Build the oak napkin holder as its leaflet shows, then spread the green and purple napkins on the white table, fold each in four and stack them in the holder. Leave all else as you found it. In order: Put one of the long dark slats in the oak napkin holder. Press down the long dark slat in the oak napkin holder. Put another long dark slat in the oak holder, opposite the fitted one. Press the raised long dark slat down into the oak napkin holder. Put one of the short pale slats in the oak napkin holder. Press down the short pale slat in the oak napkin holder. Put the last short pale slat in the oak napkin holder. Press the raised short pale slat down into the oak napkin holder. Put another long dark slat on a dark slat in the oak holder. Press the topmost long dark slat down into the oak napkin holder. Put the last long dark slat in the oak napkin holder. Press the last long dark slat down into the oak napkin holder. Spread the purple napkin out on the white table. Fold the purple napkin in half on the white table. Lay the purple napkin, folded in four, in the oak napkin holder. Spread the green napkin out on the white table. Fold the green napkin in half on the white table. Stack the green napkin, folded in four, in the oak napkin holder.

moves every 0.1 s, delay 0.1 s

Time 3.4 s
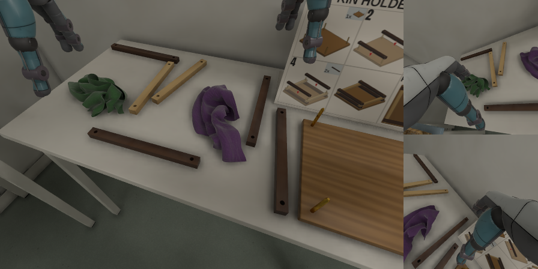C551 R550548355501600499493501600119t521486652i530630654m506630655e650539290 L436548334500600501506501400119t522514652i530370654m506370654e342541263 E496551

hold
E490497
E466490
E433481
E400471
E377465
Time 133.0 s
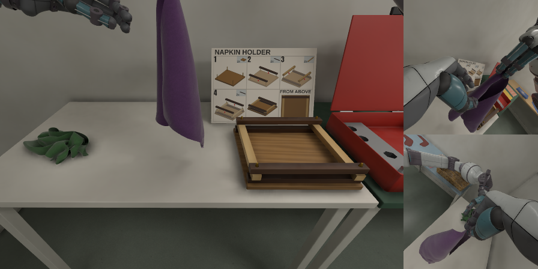C535 R481489369500600500401500483000t517548654i531557653m506563656e578497320 L456510369586542472469500405029t522466653i530418655m506418654e344532270 E500535

hold
hold
hold
hold
hold
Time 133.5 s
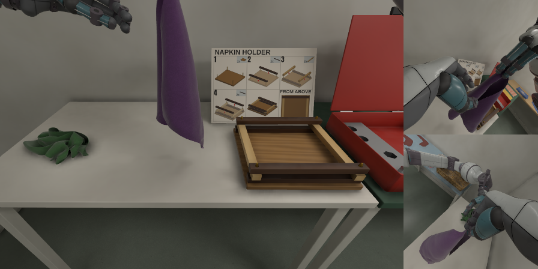C535 R481489370500600500401500483000t517548654i531557653m506563656e578497320 L456510369586542472469500405029t522466653i530418655m506418654e344532270 E500535

hold
hold
hold
hold
hold
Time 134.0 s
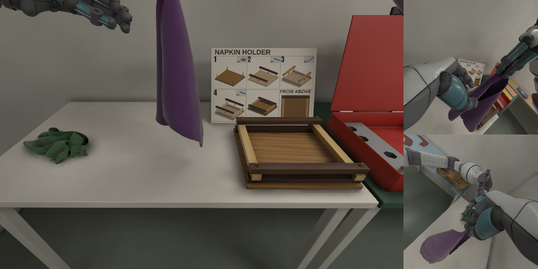C535 R481489370500600500401500483000t517548654i531557653m506563656e578497320 L456510369586542472469500405029t522466653i530418655m506418654e344532270 E500535

hold
hold
hold
hold
hold
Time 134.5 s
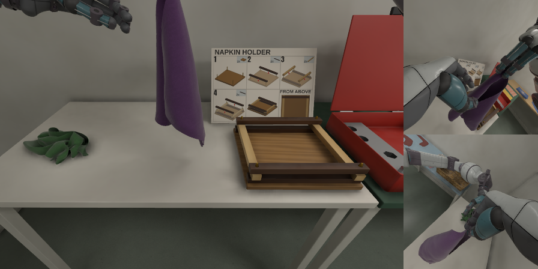C535 R481489370500600500401500483000t517548654i531557653m506563656e578497320 L456510369586542472469500405029t522466653i530418655m506418654e344532270 E500535

hold
L514499496500501500500
L529499492500502500500e505494508
L539499490500503500500
L540498489
L535499490500501500500
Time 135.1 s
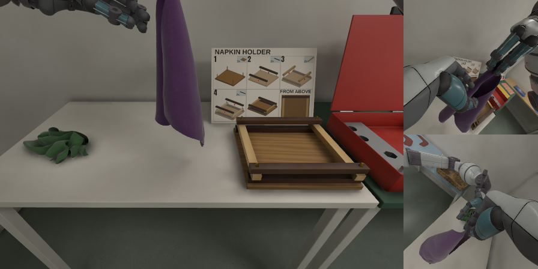C535 R481489370500600500401500483000t517548654i531557653m506563656e578496320 L471509365585542469466500406029t522466653i530418655m506418654e347530275 E500535

L526500491
L522500492e504494505
L522500491e504493505
L523500491e505494506
L522504492500502500500e506496508
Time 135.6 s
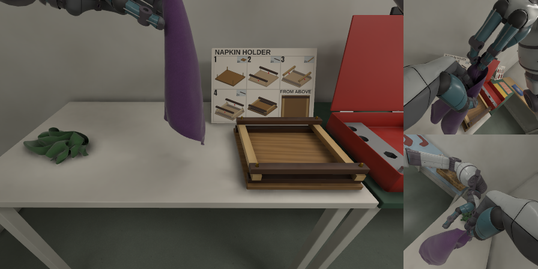C535 R481489370500600500401500483000t517548654i531557653m506563656e578496320 L483509361585542469465500406029t522466653i530418655m506418654e349527278 E500535

L513510496500506500500e506504509
L503523499500510501500
L496529502500513500500
L493532503500515500500
L492532504500515500500
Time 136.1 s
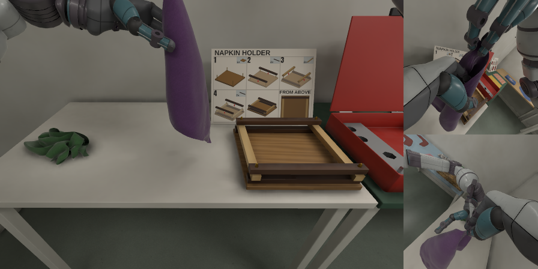C535 R481490370500600500401500483000t517548654i531557653m506563656e578497320 L486520359579543456451500413029t522467653i530418654m506418654e353534284 E500535

L492532504500515500500e510520513
L491530504500514501500
L489528505500514501500
L487527505500514500500
L486527506500513500500
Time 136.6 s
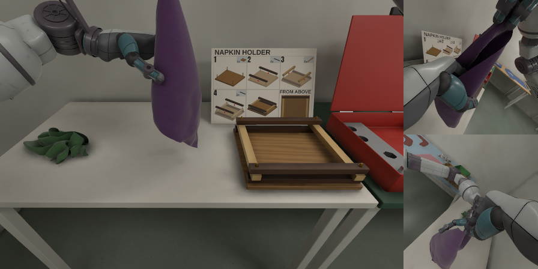C535 R481490370500600500401500483000t517548654i531557653m506563656e578497320 L480536360564544436429500429029t522467653i530418654m506418654e358545291 E500535

L485527507500513500500e513510513
L485525507500513500500
L484522508500511501500
L484519510500510501500e516513514
L485516511500509500500e517516513
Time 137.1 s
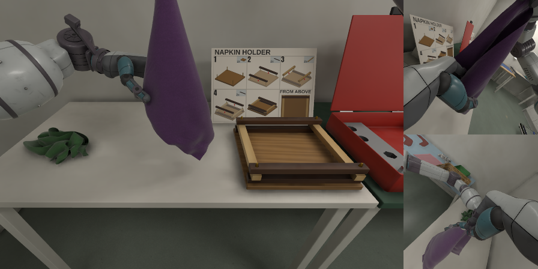C535 R481489370500600500401500483000t517548654i531557653m506563656e578497320 L471549363548544424416500446029t522467653i530418654m506417654e365551297 E500535

L487512511500507500500e515511512
L492506507e509504508
hold
hold
hold
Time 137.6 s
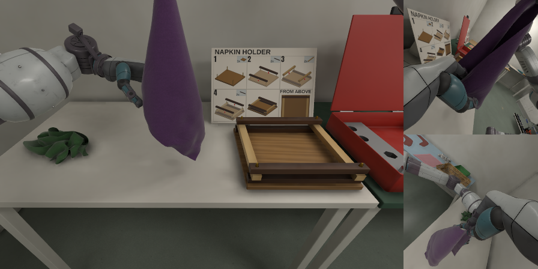C535 R481489370500600500401500483000t517548654i531557653m506563656e578497320 L466553367542544420412500453029t522467653i530418654m506417654e371556301 E500535

hold
hold
hold
hold
hold
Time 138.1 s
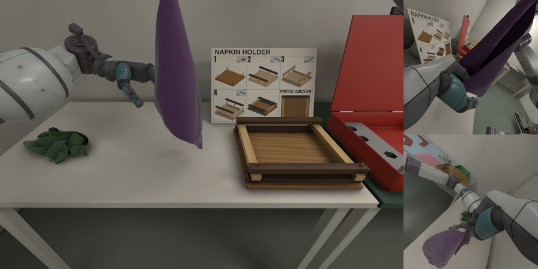C535 R481489370500600500401500483000t517548654i531557653m506563656e578497320 L466553367542544420412500453029t522467653i530418654m506417654e371556301 E500535

hold
hold
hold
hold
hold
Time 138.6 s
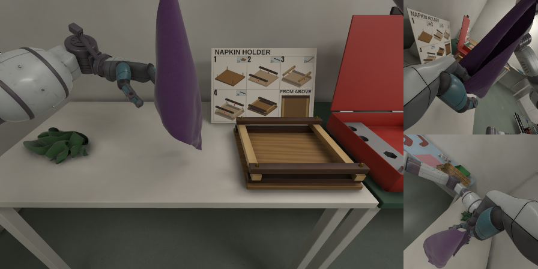C535 R481489370500600500401500483000t517548654i531557653m506563656e578497320 L466553367542544420412500453029t522467653i530418654m506417654e371556302 E500535

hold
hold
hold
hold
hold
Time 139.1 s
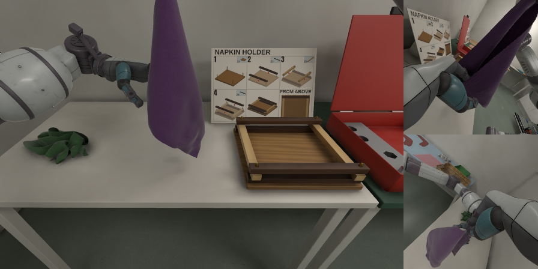C535 R481489370500600500401500483000t517548654i531557653m506563656e578497320 L466553367542544420412500453029t522467653i530418654m506417654e371556302 E500535

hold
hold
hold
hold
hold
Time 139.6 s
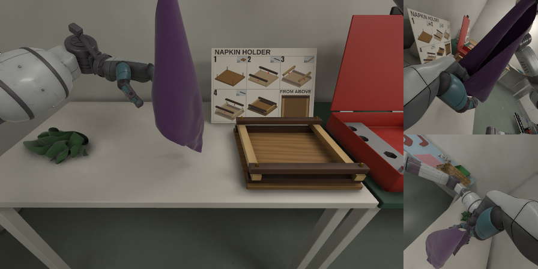C535 R481489370500600500401500483000t517548654i531557653m506563656e578497320 L466553367542544420412500453029t522467653i530418654m506417654e371556302 E500535

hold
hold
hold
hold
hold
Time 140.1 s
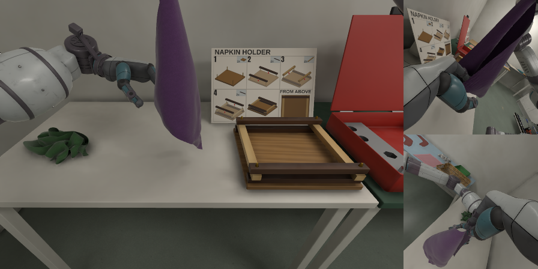C535 R481489370500600500401500483000t517548654i531557653m506563656e578497320 L466553367542544420412500453029t522467653i530418654m506417654e371556302 E500535

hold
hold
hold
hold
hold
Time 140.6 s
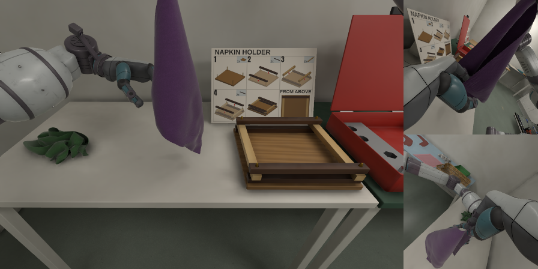C535 R481489370500600500401500483000t517548654i531557653m506563656e578497320 L466553367542544420412500453029t522467653i530418654m506417654e371556302 E500535

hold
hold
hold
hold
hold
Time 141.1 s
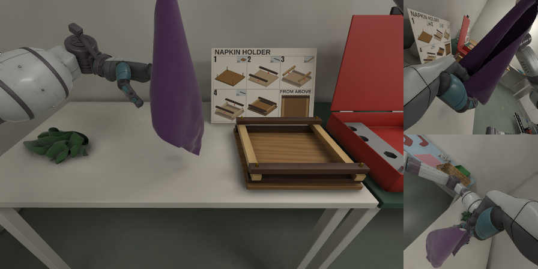C535 R481489370500600500401500483000t517548654i531557653m506563656e578497320 L466553367542544420412500453029t522467653i530418654m506417654e371556302 E500535

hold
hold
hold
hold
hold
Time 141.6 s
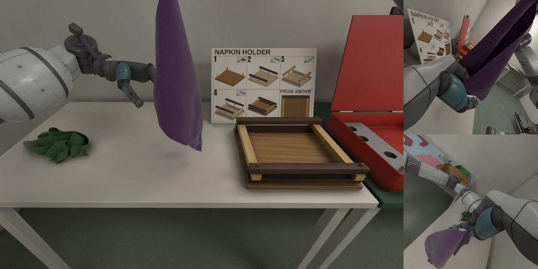C535 R481489370500600500401500483000t517548654i531557653m506563656e578497320 L466553367542544420412500453029t522467653i530418654m506417654e371556302 E500535

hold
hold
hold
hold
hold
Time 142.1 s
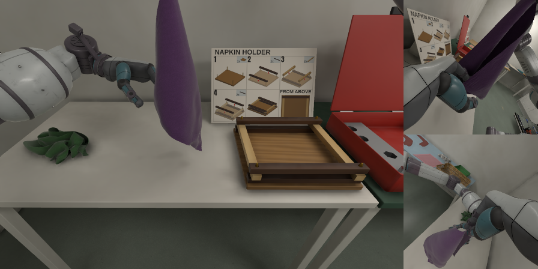C535 R481489370500600500401500483000t517548654i531557653m506563656e578497320 L466553367542544420412500453029t522467653i530418654m506417654e371556302 E500535

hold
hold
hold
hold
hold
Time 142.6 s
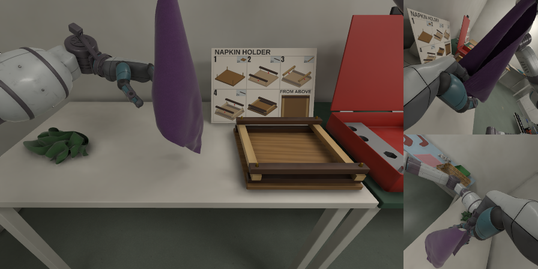C535 R481489370500600500401500483000t517548654i531557653m506563656e578497320 L466553367542544420412500453029t522467653i530418654m506417654e371556302 E500535

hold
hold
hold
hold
L500499501t500495500i500503500m500503500
L499498501t500493500i500505500m500505500
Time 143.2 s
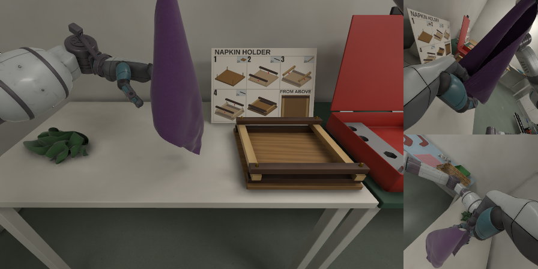C535 R481489370500600500401500483000t517548654i531557653m506563656e578497320 L466553367542544420412500453029t522467653i530418654m506417654e371556302 E500535

L499498501m500505500
L499498502t500495500i500505500m500505500
L499497502t500495500i500505500m500505500
L500497501t500495500i500505500m500505500
L500497501t499495500i500505500m500505500
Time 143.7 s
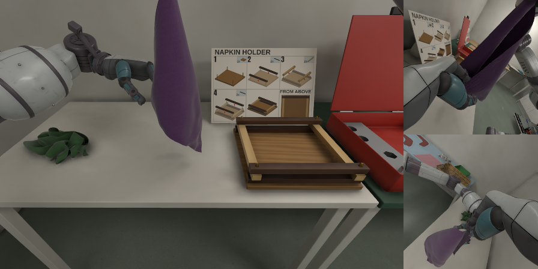C535 R481489370500600500401500483000t517548654i531557653m506563656e578497320 L466552368542544420412500453012t522458654i530425655m506425655e371555302 E500535

L499498502t499495500i500505500m500505500
L499498502t500495500i500505500m500505500
L500498501t500495500i500505500m500505500
L500497501t500495500i500506500m500505500
L499497502t500494500i500506500m500505500
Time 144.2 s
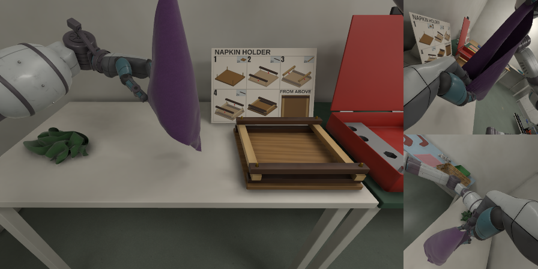C535 R481489370500600500401500483000t517548654i531557653m506563656e578497320 L466551368542544420412500453000t521451654i530432655m506432655e372555302 E500535

L499496501t500493499i500507499m500506500
L500495500i500505498m500502499
L500493500t501486495i500511496m500505497
L500491500t502479493i499514495m501506497
L500491500t503478492i499516494m501507497
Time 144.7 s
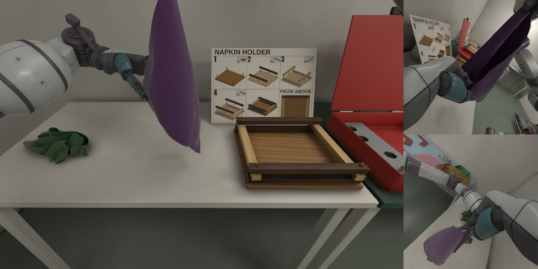C535 R481489370500600500401500483000t517548654i531557653m506563656e578497320 L465548369542544420412500453000t521450655i530434656m505436655e372554303 E500535

L500492500
hold
hold
L500500500
hold
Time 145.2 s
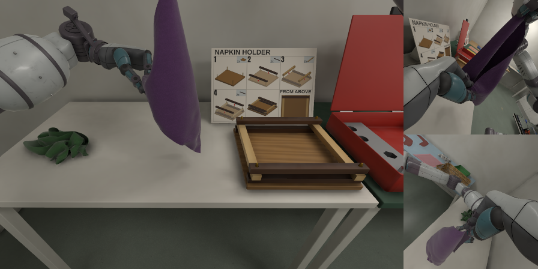C535 R481489370500600500401500483000t517548654i531557653m506563656e578497320 L465545369542544421412500453000t520450654i531436655m506437655e372553303 E500535

hold
hold
hold
hold
hold
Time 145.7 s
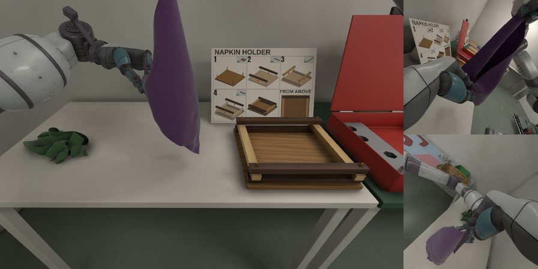C535 R481489370500600500401500483000t517548654i531557653m506563656e578497320 L465545369542544420412500453000t520450654i531436655m506437655e372553303 E500535

hold
hold
hold
hold
hold
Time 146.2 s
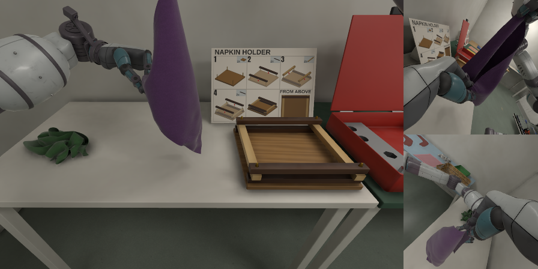C535 R481489370500600500401500483000t517548654i531557653m506563656e578497320 L465545369542544420412500453000t520450654i531436655m506437655e372553303 E500535

R505504492499504499500 L494500492502499504500e489492491
R509507484498509498500 L486499483505497508500
R514509476497513498500 L480496475508495511500
R515511471496516499500 L477496470509494512500
R516514471496517498500 L475495469510494513500
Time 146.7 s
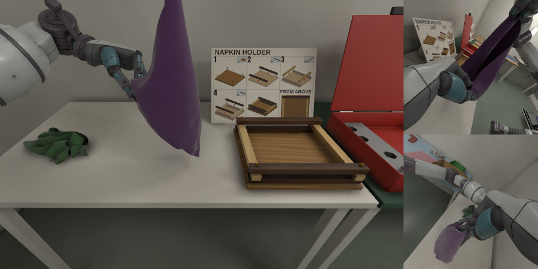C535 R485493362502600497400502498000t517548654i531558653m506563656e587498318 L459545361540555427415493448000t521450654i531436655m506437655e364549297 E500535

R515516472496517498500e538501485 L476494470509494514500e469480464
R514517472496517498500e537500483 L477491470509494514500e472479464
R515517470496517498500e534501483 L478489470510494513500e476482465
R514518470496517498500e531501484 L480487470510494513500e479483468
R512519471495516498500e529500483 L480485470509494514500
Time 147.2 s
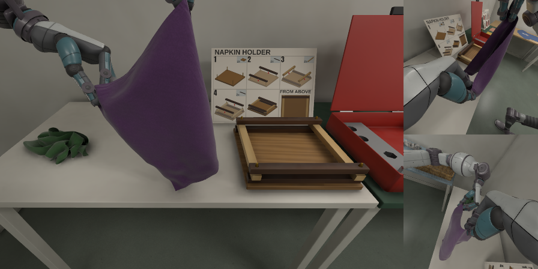C535 R493502346504599489405507530000t517548654i531558653m506562656e607499310 L446542345531576443425484436000t521450654i531436655m506437655e348539277 E500535

R510520472495516498500 L482483470509494514500
R509521472496517498500 L483481470509494514500
R508522472496517498500 L485479470509494514500
R507522471496517498500e518496485 L487477470509495513500
R505522472496517498500e516494485 L489477470509495513500
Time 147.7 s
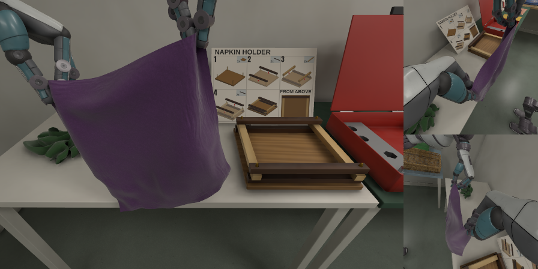C535 R498514330503598480420514558000t517548654i531558653m506562655e621499301 L436533330515591461439478424000t521450654i531436655m506437655e340531262 E500535

R504521473496516498500e513496488 L490477472508495513500
R503518478497513499500e509499492 L492481477506495511500
R502514485498509499500e505502497 L495486484505497508500
R501508493498505499500e500503501 L498493492502499504500
hold
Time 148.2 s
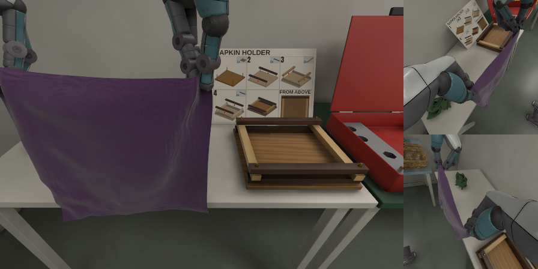C535 R500523317500597474436520575000t518548654i531558653m506562655e627498296 L431523318500597474449478417000t521450654i531436655m506437654e337524255 E500535

hold
hold
hold
R500500499
hold
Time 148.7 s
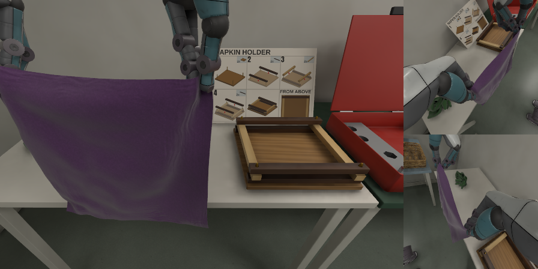C535 R500523317500597474436520574000t518548654i531558653m506562655e627498296 L431523318500596474449477417000t521450654i531436655m506437654e338524256 E500535

hold
hold
hold
hold
hold
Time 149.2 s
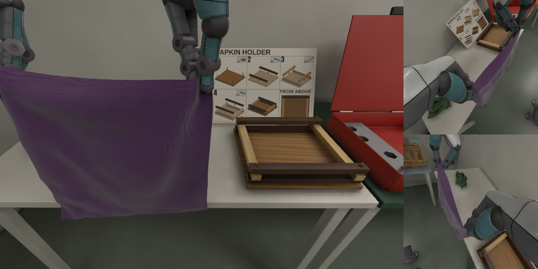C535 R500523317500597474436520574000t518548654i531558653m506562655e627498296 L431523318500596474449477417000t521450654i531436655m506437654e338524256 E500535

hold
hold
hold
hold
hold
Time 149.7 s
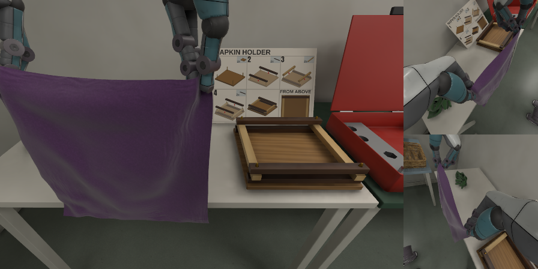C535 R500523317500597474436520574000t518548654i531558653m506562655e627498296 L431523318500596474449477417000t521450654i531436655m506437654e338524256 E500535

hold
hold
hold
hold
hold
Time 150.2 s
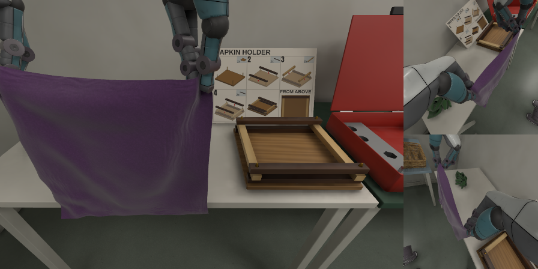C535 R500523317500597474436520574000t518548654i531558653m506562655e627498296 L431523318500596474449477417000t521450654i531436655m506437654e338524256 E500535

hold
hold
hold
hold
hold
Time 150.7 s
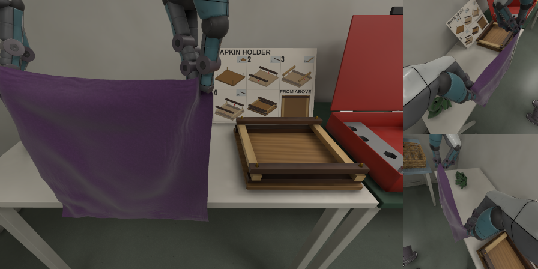C535 R500523317500597474436520574000t518548654i531558653m506562655e627498296 L431523318500596474449477417000t521450654i531436655m506437654e338524256 E500535

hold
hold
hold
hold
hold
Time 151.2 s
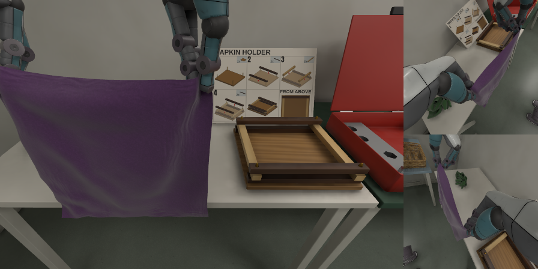C535 R500523317500597474436520574000t518548654i531558653m506562655e627498296 L431523318500596474449477417000t521450654i531436655m506437654e338524256 E500535

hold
R501513504 L499513504
R501528508 L499528508
R501542513 L498540512
R502548515e506523504 L498546514e496512488
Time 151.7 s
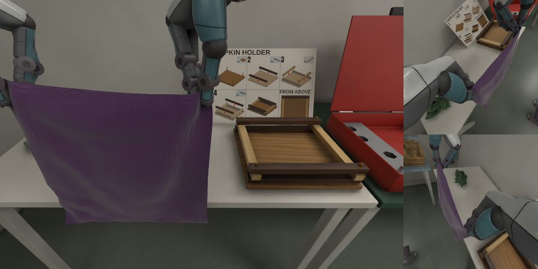C535 R500531320500597474436520574000t518548654i531558653m506562655e628502297 L431531320500596474449477417000t521450654i531436655m506437654e337527255 E500535

R502550517e507523503 L498548516
R502547519e506525504 L498546519501500500500
R502545526499500500500e501525507 L499543526
R501542534498500500500e497523509 L499540533
R500534541498500500500 L500534540502499500500
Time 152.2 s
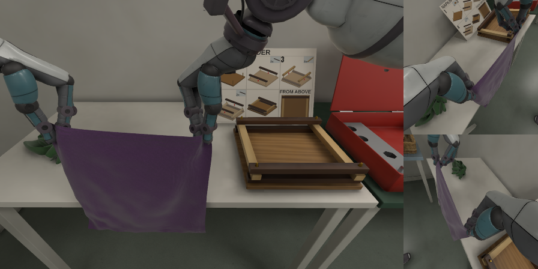C535 R501557331500596472436522574000t518548654i531558653m506562655e630515300 L430555331500596474449477417000t521450654i531435655m506437654e335533252 E500535

R501530545498500500500 L500531544
R501526547498500500500 L500527546502500500500
R501525548497500500500e486514513 L500526547
R500525548497500501500e485514513 L500525548502500500500
R500525548498501501500e484515513 L500525548
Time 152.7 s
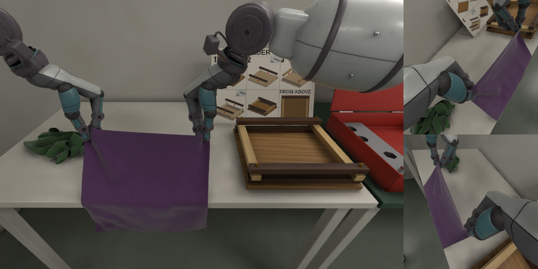C535 R502573355500594466436526572000t518548654i531558653m506562655e624525307 L430571355500597475449478417000t521450654i531435655m506437654e340538265 E500535

R500525548498501500500e481514514 L500524547503500501500
R500524548498500500500e478514515 L500525547
R500524548498500500500e475515516 L500525547
R500525548497500500500e474515515 L501524548502500500500
R500524548497500500500e471514515 L501525548503500500500
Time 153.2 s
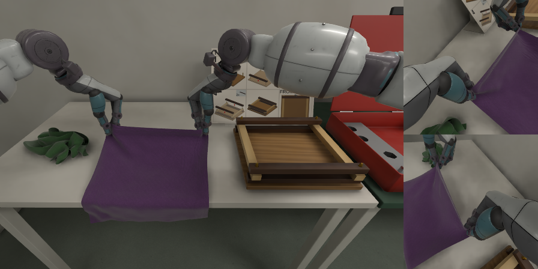C535 R502587381500592461436530571000t518548654i531558653m506562656e612534315 L430585381500597476449479416000t521450654i531435655m506437654e350543280 E500535

R500525548498500500500e468515515 L500525547
R500525546e467515514 L500525546
R500525543500501500500e467514513 L500525543
R500521535e472511510 L501521535
R500516525501500500500 L501516526
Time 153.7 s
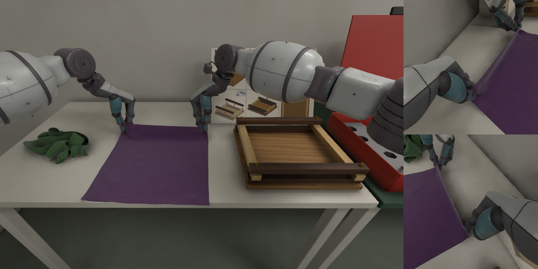C535 R502601405500590457436533570000t518548654i531558653m506562656e594542324 L430599405500597478449481416000t521450654i531435655m506437654e363548295 E500535

R500506513 L500507514
hold
R500500500
hold
L500501501501500500500
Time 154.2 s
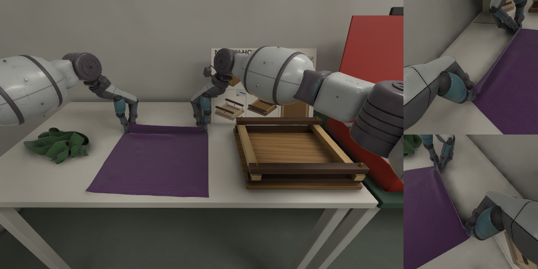C535 R502604410500591458436532570000t517548654i531558653m506561655e588545326 L430602410500598479449481416000t521450654i531435655m506437655e367551299 E500535

hold
hold
hold
Rt505517494i498495498m500497497 L500499500t502483494i498510496m500503498
R500499501t504500499i499511502m499511500 Lt501501498i499493500m500489500
R500498501t504480500i500526503m500521500 L500498501t500522500i499477500m500473502
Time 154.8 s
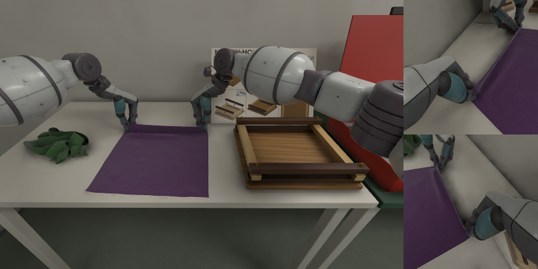C535 R502604410500591458436532570000t517548654i530559654m506562655e588545326 L430601410500598479449482416000t521449654i530435656m506437654e367551299 E500535

R500498501t505474500i500534502m500529500 Lt501528500i500473499m500469501
Rt503475500m500528501 L501498501t500528500i500477499m500478500
R500499500t500487500i500516498m500522500 Lt500514499
R500497501m500519500 L500498501t500505499
R500493501i500502499m501515500 L499496501
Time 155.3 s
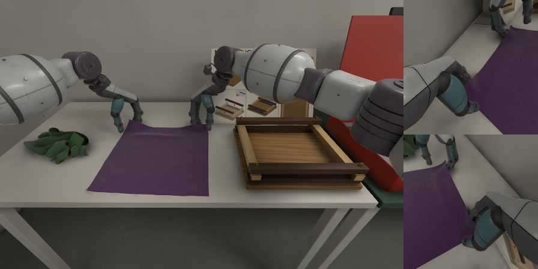C535 R502602410500591458436532570050t522521654i530593655m506592653e588544326 L430601411500598479449482416052t521478653i530406655m506405655e367550300 E500535

R499480499500501500500t500501500 L500487501
R499469494502503499500m500500501e509480497 L500478498500499500500m500501500e498488500
R500473483505508498500m499493501 L501474486502495501500e488485490
R500487472508513497500m499491501 L501477473504490501500e476488477
R499497466509515497500 L501488464505487501500e470494469
